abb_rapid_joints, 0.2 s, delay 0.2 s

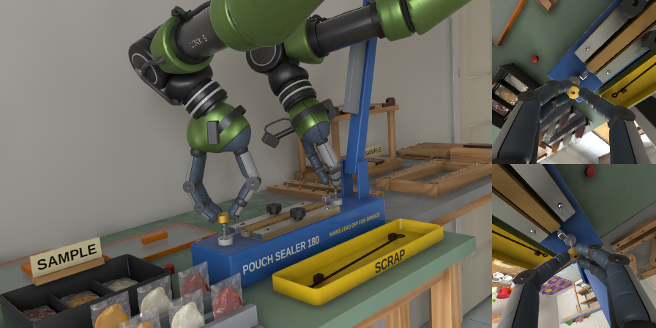R joints -20 17 62 11 -111 61, 462 -116 107, -1 -42 -91, 85 -48 21, 9, tips 0 -14 144, 12 11 146, -12 12 146. L joints -6 9 74 28 -109 50, 461 132 106, 3 2 -100, -76 -65 -4, 11, tips 0 15 145, 12 -11 146, -12 -14 146. Torso joints 830. Base. Camera -113 570 292, 75 -64 -17, -66 -75 -9
T_ROB_R: MoveAbsJ [-20.3,16.7,62.1,11.3,-110.7,61.0], vmax, fine, tool0;
T_ROB_R: g_MoveTo 8.5;
T_ROB_R: Set_thumb [0.0,-14.1,144.2];
T_ROB_R: Set_index [11.5,10.8,146.1];
T_ROB_R: Set_middle [-11.5,12.2,145.7];
T_ROB_L: MoveAbsJ [-6.5,8.6,74.4,28.2,-108.7,49.7], vmax, fine, tool0;
T_ROB_L: g_MoveTo 11.2;
T_ROB_L: Set_thumb [0.0,15.4,144.6];
T_ROB_L: Set_index [11.5,-11.5,146.2];
T_ROB_L: Set_middle [-11.5,-14.1,146.1];
Set_torso [830.0];
Set_base [0.0,0.0,0.0];

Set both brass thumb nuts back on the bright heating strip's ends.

T_ROB_R: MoveAbsJ [-20.5,17.1,61.0,11.1,-110.1,61.3], vmax, fine, tool0;
T_ROB_R: g_MoveTo 0.0;
T_ROB_R: Set_thumb [0.0,-10.1,143.2];
T_ROB_R: Set_index [11.5,4.9,144.0];
T_ROB_R: Set_middle [-11.5,6.2,143.7];
T_ROB_L: MoveAbsJ [-6.6,8.8,73.9,28.2,-108.4,49.7], vmax, fine, tool0;
T_ROB_L: g_MoveTo 0.0;
T_ROB_L: Set_thumb [0.0,9.2,142.4];
T_ROB_L: Set_index [11.5,-5.6,144.2];
T_ROB_L: Set_middle [-11.5,-8.3,144.1];
Set_base [0.1,0.0,0.0];
